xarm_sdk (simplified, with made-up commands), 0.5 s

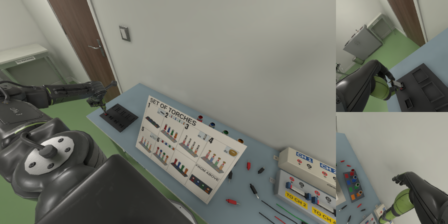R 489 -129 531, -1 -1 -100, 86 50 -1, 96, tips 15 -12 123, 21 106 124, 4 106 125, -13 107 122, -28 104 102. L 264 713 73, 0 0 -100, 2 -100 0, 4, tips 15 -32 124, 16 -59 125, 6 -43 71, -10 -40 62, -21 -40 56. Base. Head 38 47. Camera 85 52 620, 54 42 -73, 62 -79 0
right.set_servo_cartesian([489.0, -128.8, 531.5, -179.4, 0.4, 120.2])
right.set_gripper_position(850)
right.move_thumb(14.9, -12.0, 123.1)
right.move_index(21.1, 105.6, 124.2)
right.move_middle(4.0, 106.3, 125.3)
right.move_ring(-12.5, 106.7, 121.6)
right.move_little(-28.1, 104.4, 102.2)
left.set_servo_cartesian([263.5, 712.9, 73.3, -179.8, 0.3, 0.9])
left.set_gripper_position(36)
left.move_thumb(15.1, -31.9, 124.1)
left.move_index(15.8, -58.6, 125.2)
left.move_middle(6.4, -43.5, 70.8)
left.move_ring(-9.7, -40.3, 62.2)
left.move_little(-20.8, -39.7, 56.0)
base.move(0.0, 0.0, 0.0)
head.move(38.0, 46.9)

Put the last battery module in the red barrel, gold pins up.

right.set_servo_cartesian([488.8, -129.0, 531.5, -179.4, 0.3, 120.1])
left.set_servo_cartesian([263.9, 713.0, 97.8, -179.8, 0.2, 0.9])
left.set_gripper_position(0)
left.move_thumb(16.8, -47.2, 119.4)
left.move_index(18.3, -44.6, 120.2)
left.move_middle(6.5, -43.6, 65.4)
left.move_ring(-9.6, -41.2, 57.0)
left.move_little(-21.0, -40.3, 53.1)
